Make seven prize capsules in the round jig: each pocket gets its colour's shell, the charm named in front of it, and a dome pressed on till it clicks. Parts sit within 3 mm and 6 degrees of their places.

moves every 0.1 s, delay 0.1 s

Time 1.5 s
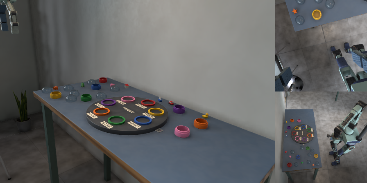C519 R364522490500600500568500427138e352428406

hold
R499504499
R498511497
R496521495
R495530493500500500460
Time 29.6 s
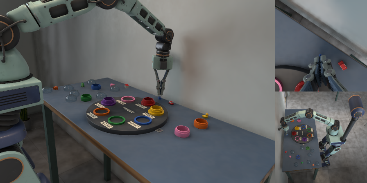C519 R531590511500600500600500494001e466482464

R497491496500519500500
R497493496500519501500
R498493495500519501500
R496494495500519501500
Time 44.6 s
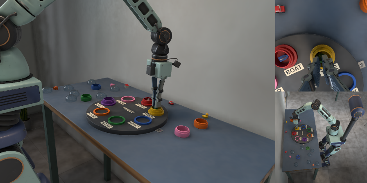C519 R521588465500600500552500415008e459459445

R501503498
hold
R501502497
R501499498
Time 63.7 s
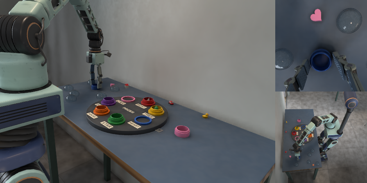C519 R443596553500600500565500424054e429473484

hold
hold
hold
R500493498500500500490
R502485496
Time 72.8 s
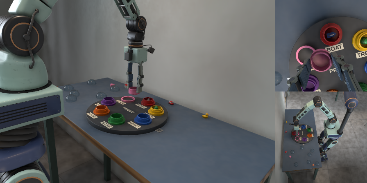C519 R495580493501600499566499425052e453446449

R486519520
R493516509501500501500
R498511503
R500506501
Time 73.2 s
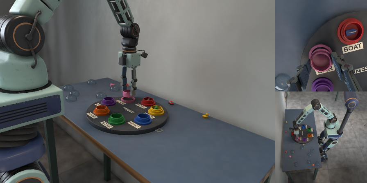C519 R491587499500600500566500425052e454451454

R500502500
hold
hold
R500504499
R500509500
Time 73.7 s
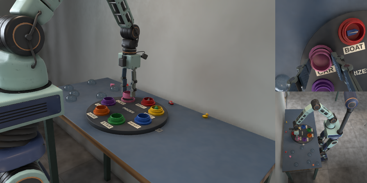C519 R491588499500600500566500425052e455451454

R500510500
R500508500500500500511
R500504500
hold
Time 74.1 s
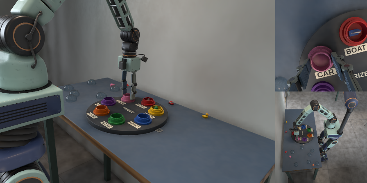C519 R491592499500600500566500425054e456453456

hold
hold
hold
R500493501500499500500
R498485504500497500500
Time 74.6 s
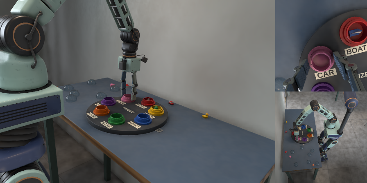C519 R491591499500600500566500425063e456452455

R494478514500494500500
R490477526500492500475
R486483537500491500500
R484490544500491499500
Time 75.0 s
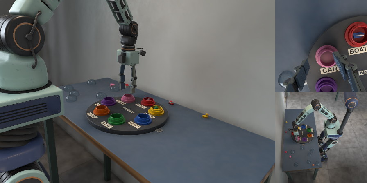C519 R488582507500600500573500432060e452451456

R481497548500490500500
R480501550500490500500
R482504549500491500500
R482505548500491500500
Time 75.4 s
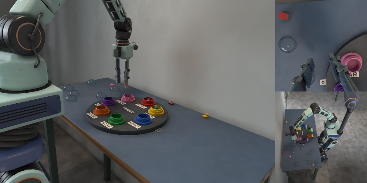C519 R479581531500600499583500444038e449459467

R482506548501491500500
R481507549501490500500
R481508549501490500500
R482509546501491500500
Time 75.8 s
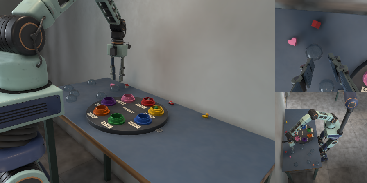C519 R471585552500600499590500457038e446473478

R485508539501491500500
R489508530501491500500
R494507520501493500500
R497506511501496499500
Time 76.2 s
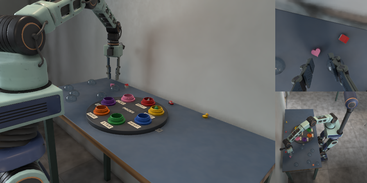C519 R466588565500600499595500468038e444488486

R499503505
R500500502501500500500
hold
hold
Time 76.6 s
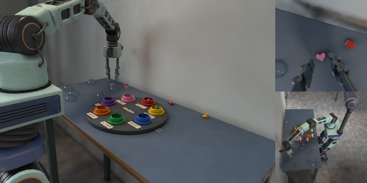C519 R465589567500600500595500470038e443489487

R499509500
R499517501500499500500
R500518501
R500512501
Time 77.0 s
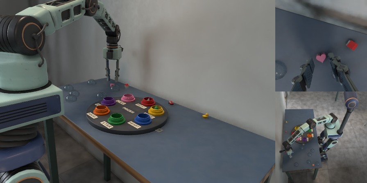C519 R465594567500600500596500471038e444492488

R500508499
R500504500501500500483
R500502500
R500501500500500500500
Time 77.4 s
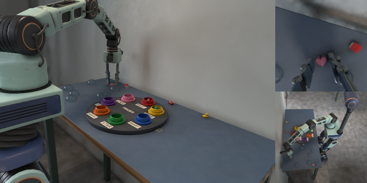C519 R465597567500600500596500471031e444493488

hold
hold
R500501500500500500493
hold
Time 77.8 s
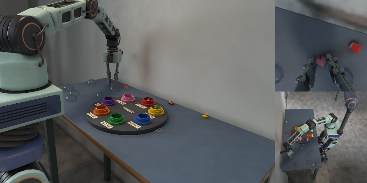C519 R465597567500600500596500471026e444493488

R500499499500500500504
R501493498500501500500
R502485496500502500500
R504478487500503500500
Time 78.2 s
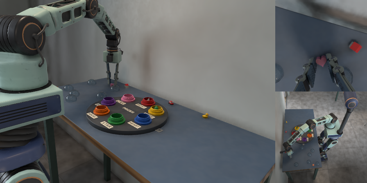C519 R465595566500600501595500470026e444490487

R508474476500505500500
R513476464500506500500
R516482455499506500500
R516489452499505501500
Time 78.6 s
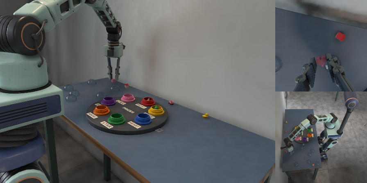C519 R470585554501600501593500463026e446471477

R516494451499505501500
R517497449499506500500
R518499450499506500500
R517500451499506500500
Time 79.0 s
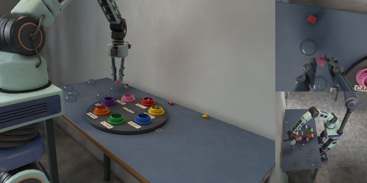C519 R477582532500600501589500455026e449458466

R518500450499506500500
R518499449499506500500
R517499450499505501500
R517499450499505501500
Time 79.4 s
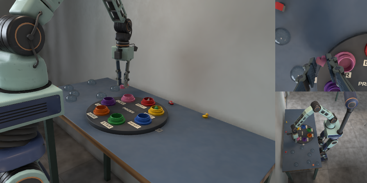C519 R485582511500600501585500448026e452450454

R518499450499506500500
R518500450499506500500
R517500450499506500500
R518499450499506500500
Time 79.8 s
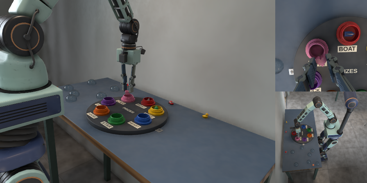C519 R492582489500600500580500440026e454444444

R518499451500505500500
R518500450500505500500
R518500451499506500500
R517501450499506500500
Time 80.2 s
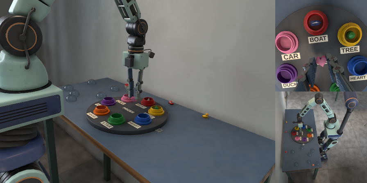C519 R500581467500600501575501434026e457441433

R517502452499506500500
R514503459500506500500
R511504469500505500500
R507504481499504499500
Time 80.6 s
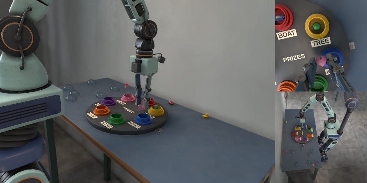C519 R506582448500600501569501427026e460440425

R504505489
R501503496499501500500
R500501498
R500500500
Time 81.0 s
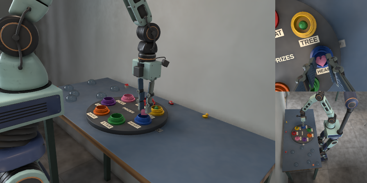C519 R508584443500600500566500425026e461441425

hold
hold
hold
R500507499
R499512498
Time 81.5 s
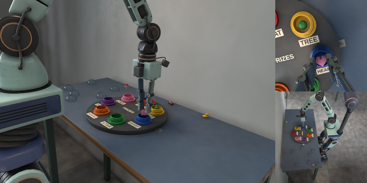C519 R508585443500600500566500425026e462442425

R499512499
R499507500
hold
R500501500500500500510
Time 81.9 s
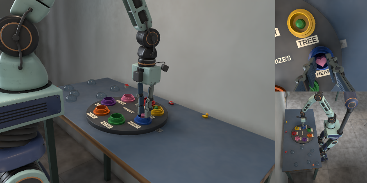C519 R508588443500600500566500425026e464443426

R500501500500500500509
hold
hold
hold
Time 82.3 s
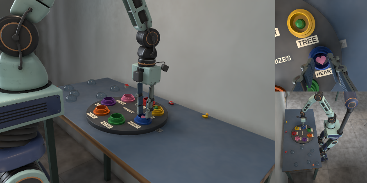C519 R508588443500600500566500425036e464443426

hold
R504497502500502500500
R511492504500505500500
R522491506500511500500
R532493509501516500492
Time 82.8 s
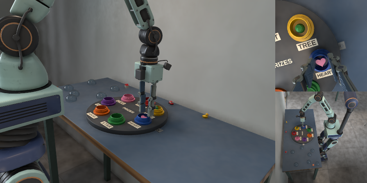C519 R513586444500600500560500420036e465444427

R540496512500517500500
R545498513500517500500
R547499515500518500500
R548500514500518499500
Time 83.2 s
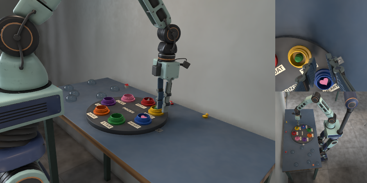C519 R531584450499600500537500407028e472451432

R548501514500518499500
R548502514501518499500
R548502514501518499500
R547502513500517499500
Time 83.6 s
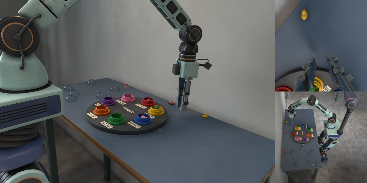C519 R552585456499600500510500401028e482465437

R548503514500517499500
R547505514501518499500
R540505511501518499500
R531505508500517499500
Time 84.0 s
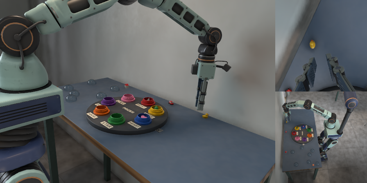C519 R571587461499600500484500401028e492484440

R520505505500512499500
R511505503500507499500
hold
R502500501501501499500
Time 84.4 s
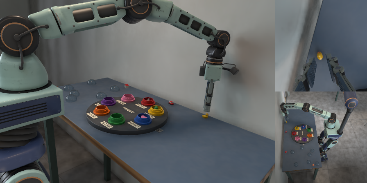C519 R576589463499600499471499404028e496494440

hold
R500500500
hold
R500501501
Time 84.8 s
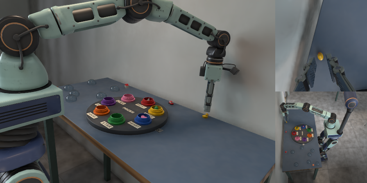C519 R576589463500600500471500404028e495493440

R502507501
R503514501
R502515500
R501510500
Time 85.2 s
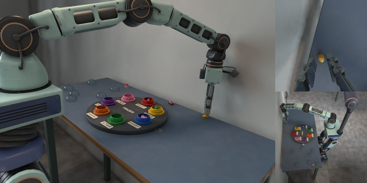C519 R577594463500600500471500404028e497498440

R499506500
R500504500500500500480
R500502500
R500501500
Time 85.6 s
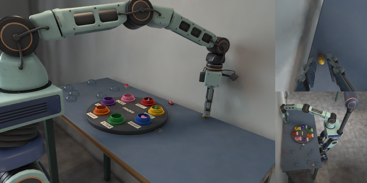C519 R577596463500600500471500404021e497499440

hold
hold
hold
R500500500500500499497
